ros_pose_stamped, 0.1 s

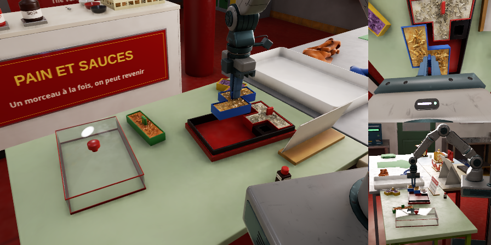R 579 91 118, 0 1 -100, -98 -22 0, 8. Base. Camera -152 379 536, 82 -14 -56, -19 -98 -2
pose: {position: {x: 0.5791, y: 0.0905, z: 0.1181}, orientation: {x: -0.781, y: 0.625, z: 0.004, w: 0.002}}
gripper: {position: 0.0075}
base: {forward: 0.0000, left: 0.0000, turn_left: 0.000}

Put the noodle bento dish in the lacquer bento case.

pose: {position: {x: 0.5768, y: 0.0904, z: 0.1160}, orientation: {x: -0.782, y: 0.624, z: 0.003, w: 0.002}}
gripper: {position: 0.0000}
